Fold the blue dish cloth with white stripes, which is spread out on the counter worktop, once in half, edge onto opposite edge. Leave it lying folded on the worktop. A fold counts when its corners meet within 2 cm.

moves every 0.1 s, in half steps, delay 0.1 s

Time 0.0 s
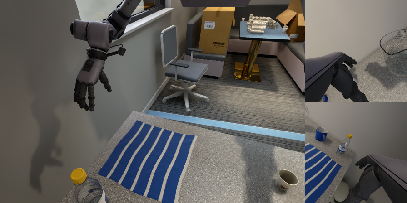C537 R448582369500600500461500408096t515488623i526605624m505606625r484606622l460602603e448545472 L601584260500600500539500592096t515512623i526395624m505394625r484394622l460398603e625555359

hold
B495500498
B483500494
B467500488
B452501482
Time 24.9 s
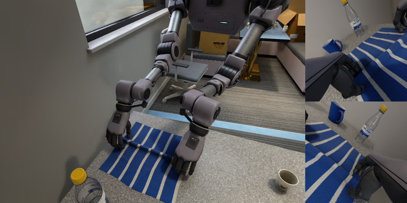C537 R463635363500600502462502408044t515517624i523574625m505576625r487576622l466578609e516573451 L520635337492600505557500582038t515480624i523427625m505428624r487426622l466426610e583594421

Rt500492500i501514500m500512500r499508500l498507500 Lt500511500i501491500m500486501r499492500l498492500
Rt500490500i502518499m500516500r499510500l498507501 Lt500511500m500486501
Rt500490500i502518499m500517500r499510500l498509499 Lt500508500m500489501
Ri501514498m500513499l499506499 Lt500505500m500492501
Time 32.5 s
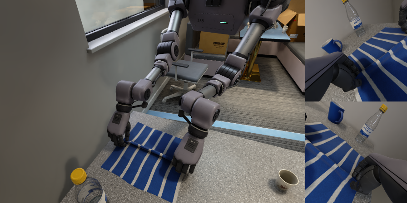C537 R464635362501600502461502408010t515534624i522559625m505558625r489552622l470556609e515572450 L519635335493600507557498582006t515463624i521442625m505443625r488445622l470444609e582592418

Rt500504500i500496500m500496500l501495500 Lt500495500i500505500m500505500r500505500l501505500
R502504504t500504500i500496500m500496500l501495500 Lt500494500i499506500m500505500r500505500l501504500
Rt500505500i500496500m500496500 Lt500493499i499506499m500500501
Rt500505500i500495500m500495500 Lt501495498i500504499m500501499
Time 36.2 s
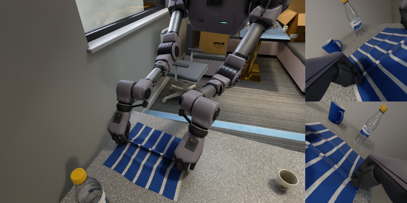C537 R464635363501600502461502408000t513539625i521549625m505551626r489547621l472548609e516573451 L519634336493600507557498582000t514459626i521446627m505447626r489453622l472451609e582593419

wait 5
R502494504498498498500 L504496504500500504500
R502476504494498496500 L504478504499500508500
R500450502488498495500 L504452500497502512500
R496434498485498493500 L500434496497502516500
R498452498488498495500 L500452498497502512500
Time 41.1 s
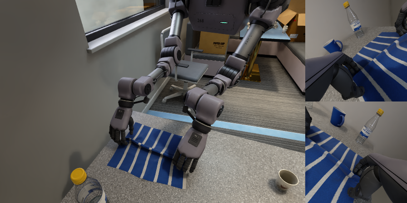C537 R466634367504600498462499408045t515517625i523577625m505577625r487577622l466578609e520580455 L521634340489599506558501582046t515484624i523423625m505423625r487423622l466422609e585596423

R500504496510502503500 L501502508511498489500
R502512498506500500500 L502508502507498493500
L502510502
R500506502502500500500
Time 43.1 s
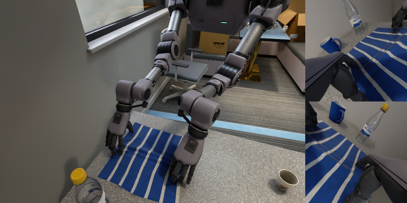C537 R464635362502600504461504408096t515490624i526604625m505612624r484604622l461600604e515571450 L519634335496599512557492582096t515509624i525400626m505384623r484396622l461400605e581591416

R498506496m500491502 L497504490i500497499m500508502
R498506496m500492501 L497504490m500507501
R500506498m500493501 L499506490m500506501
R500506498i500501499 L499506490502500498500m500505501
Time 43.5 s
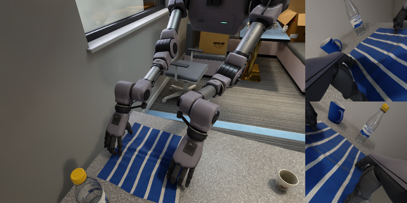C537 R464634361502600504461504408096t515490624i525601626m505604625r484604622l461600604e513568448 L518634332496599512557493582096t515510624i526396625m505393625r484396622l461400605e580589413

R500506498i500502499m500496501 L499504492m500504501
R500498500 L500500496
R502490504i501505498m500499501 L502494498
R502480504500500500500m500500501 L504484500496500502500m500499500
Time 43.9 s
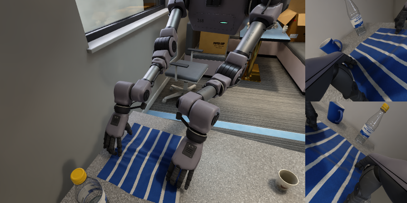C537 R463634360502600504461505408095t515490624i525599626m505600625r484604622l461600604e512565447 L517633331496599512557492582096t515510624i526396625m505398626r484396622l461400605e579587411

R500474500496500502500i500505499m500503500 L500476500492500505500m500499500
R500482500 L500482502492500503500m500498500
Rm500503499
hold
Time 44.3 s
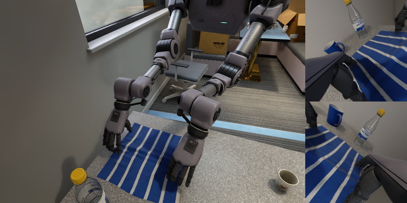C537 R464630360501600503461503408096t515490624i526603625m505603626r484604622l461600604e514568448 L518630331495600508557497582096t515510624i526396625m505397626r484396622l461400605e580589413

hold
B503501500
B510503500
B515504500
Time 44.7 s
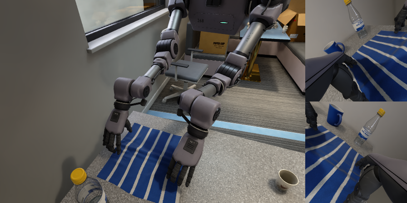C537 R463630360501600503461503408096t515490624i526604625m505604625r484604622l461600604e514568448 L517630331495600508557496582096t515510624i526396625m505396626r484396622l461400605e579589413

B513504500
hold
hold
hold
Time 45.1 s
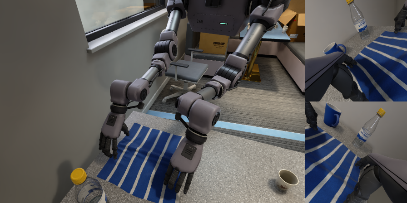C537 R461630355501600503461503408096t515490624i526604625m505604625r484604622l461600604e512568443 L515630326495600508557497582096t515510624i526396625m505396626r484396622l461400605e578589408

hold
hold
hold
Rt500502500i500499500m500499500 Lt500499500i500501500m500499499r500499500l500501500
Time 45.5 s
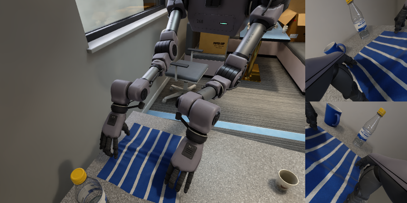C537 R462630356501600503461503408096t515490624i526604625m505604625r484604622l461600604e512568444 L516630326495600508557497582096t515510624i526396625m505396626r484396622l461400605e578589409

Rt500506501i500495501m500496500r500497500l501498501 L502500504t500495501i500505501m500503500r500503500l501503502
R500500502t500509500i499492500m500493500r501494500l501495502 L503500506t500491501i499508501m500506500r501506500l501505502
Rt500510500i499490500m500490500r501491500l502493503 L505500510t500489500i499510500m500509500r501509500l501506503
R500502502500498500500t500510500i499490500m500489500r501490500 L505502510t500489500i499510500m500510500r501510500l502507503
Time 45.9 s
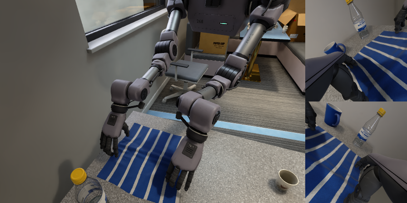C537 R462630356501600503461503408085t515498624i525596626m505598625r485599622l462596606e512568444 L516630327495600508557497582086t515502625i525403626m505401626r484400622l462405607e578589409

R500500502t500510500i499490500m500489500r501489500l501495502 L503502510t500491500i499509500m500511500r501511500l502507502
R500500502t500511500i499490500m500489500r501489500l501493502 L503502508500498502500t500491500i499509500m500511500r501510500l502509501
Rt500511500i499490500m500489500r501489500l502491502 L503500508t500490500i499510500m500511500r501510500l502509500
R500502502t500511500i499489500m500489500r501489500l502490501 L505502508t500490500i499509500m500511500r501510500l502509500
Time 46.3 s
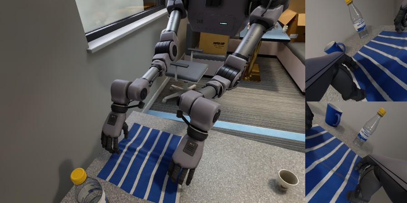C537 R462630356501600503462503408058t515510624i524583626m505584625r486585622l463588609e513569444 L517630329494600508557497582060t515490625i524416626m505414625r486413622l464416609e579591411

R500502502500498500500t500510500i499489500m500489500r501490500l502490500 L505502510498500500500t500491500i499510500m500511500r501511499l502509500
Rt500509500i499489500m500489500r501490500l502490500 L505502510t500491500i499510500m500511500r501511499l502510500
Rt500509500i499489500m500490500r501489500l502490500 L503502510t500491500i499511500m500511500r501511500l502510500
R500502500t500509500i499494500m500493500r501489500l502490500 L503502508t500490500m500511500r501511500l502510500
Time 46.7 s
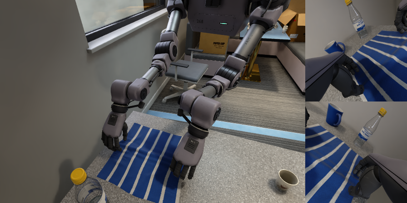C537 R462631357501600503463503407032t515522624i522570626m505570625r487572622l466575609e513570444 L518630331494600507556498583035t515479625i523429626m505428626r487427621l467429609e580592414

R500502502t500508500i499494500m500495500r501494500l502490500 L505502508t500494500i499507500m500506500r500505500l501505500
Rt500503500m500496500r500496499l501495500 L505502508500498500500t500495499i500505499m500504499r500504500l501504500
R500502502500498500500t500500499i500498500m500499500l501496500 L505504508t500498499r500503500
R500504502t500505499i500496499m500498500r500499500 L503504508t501493498i500505498m500503499l500501500
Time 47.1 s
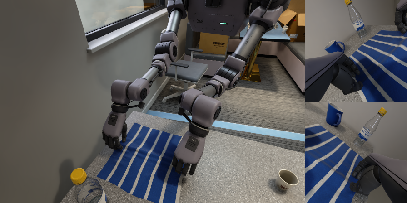C537 R462631357501600503463503407017t515530624i522562626m505563625r488563622l468565609e513570445 L519631333494600507556498583018t515470624i522437625m505437625r488435622l468436609e580593416

R500504502t500501500i500500499 Lt500499500i500501500m500501500
R500504502i500499500m500499500 L502504502t500498500i500501500
R500504500t500499501i500502501 L500504500t500493498i500504499m500501499
R500504500i500501500 L500504500t500501501i500499501m500500501
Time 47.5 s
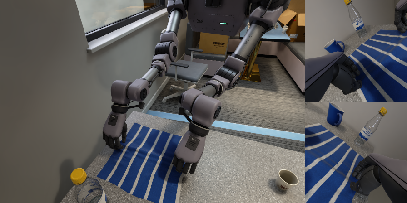C537 R462632357501600503464503407015t515532624i522561625m505562625r488563622l469563609e513570445 L519632334494600507556498583013t515467624i522440625m505438625r488437622l469437609e581594417

hold
Li500497501m500499501
hold
hold
R500508500 L500508500
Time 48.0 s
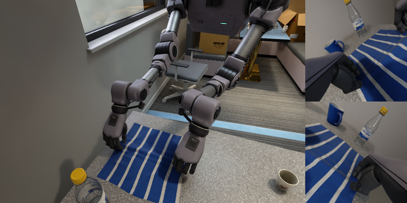C537 R462632357501600503464503407015t515532625i522562625m505562625r488563622l469563609e513570445 L519632334494600507556498583015t515468625i522439626m505438626r488437622l469437609e581594417

R500516500 L500516500
R500518500 L500518502
R500512500 L500514502
R498508500 L500508500
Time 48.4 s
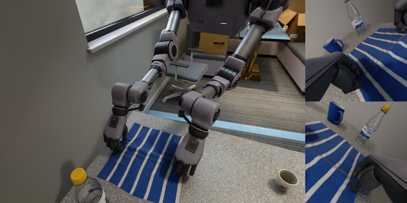C537 R462635357501600503464503407015t515532625i522562625m505562625r488563622l469563609e512569445 L519635334494600507556498583015t515468625i522439626m505438625r488438622l469437609e581594417

R500506502
hold
Lm500498501
Rt500503500m500499501r500498500l500498500 Lt500497500i500502500m500500501r500502500l500502500
Rt500506500i500497501m500496501r500495500l501495500 Lt500494500i499506500m500503501r500505500l501505500
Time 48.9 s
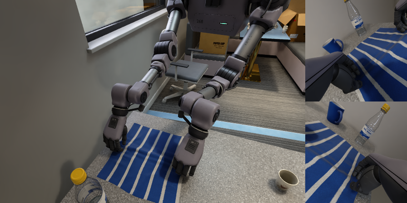C537 R461635357501600502464503407015t515532625i522562625m505561625r488563622l469563609e512569444 L519635334493600506556498583015t515468625i522439626m505440624r488438622l469437609e581594417

Rm500496500r500494500l501495500 Lt500494500l501505500
Rt500506499i500496500m500495500r501494500l501495500 Lt500494500i499506500m500504501r500505500l501505500
Rt500506500i499494500m500495500r501494500l501495500 Lt500494500i499506500m500504501r500505500l501506500
Rt500505500i499494500m500495500r501494500l501495500 Lt500494499i499507499m500504500r500505500l501506500
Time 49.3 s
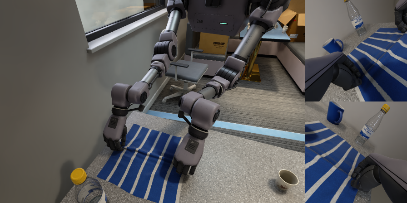C537 R461635357501600502464502407004t515538624i521558625m505556625r488556622l470557609e512569444 L519635334493600506556498583003t515462625i521445626m505445625r488443622l470443610e581594417

Rt500505500i499494500m500495500r501494500l501495500 Lt500492499i499508498m500504500r500505500l501506500
Rt500506500i499493499m500495500r501494499l501494500 Lm500504500r500505500l501506500
Rt500507499i499492498m500495500 Lm500504501r500505500
Rt500508497i499493498m500498499 Lt500493499m500502500r500504500
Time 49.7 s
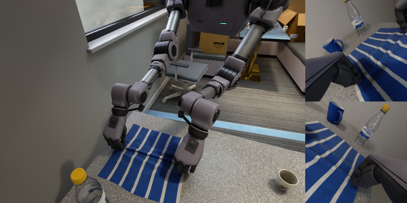C537 R461635357501600502464502407000t515540626i521554627m505550626r489548622l471550610e512569444 L519635333493600506556498583000t515459626i521449626m505448625r489450622l471450610e581594417

Rt501516494i499488496m500496498 Lt501489497i500505498
Rt502523491i499485494m500495497 Lt502481494i499509497m500503498
Rt503523492m500495498 Lt502476491i499512495m500506497
hold
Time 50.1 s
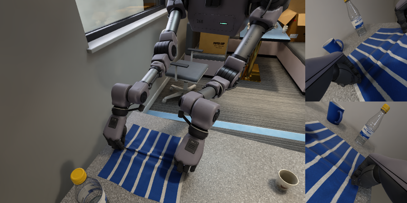C537 R461635357501600502464503407000t514542625i521554627m505548625r489547621l472549610e512569444 L519635333493600506556498583000t515458626i521449626m505448625r489453622l472452610e581594417

hold
Rt503521492
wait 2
R502506502t503518493i499487495m500498498r500502501l500502500 L502506502t502481493i499509497m500504498r500498500l500498500
R500506500t502503498i500499499m500507500r499508501l498509501 L500506500t501496497i500495501m500495499r499490501l498492501
R500506498t501486500i501511499m500514501r498518501l497516501 L500504498t501508499i501487501m500486500r499485501l496482500
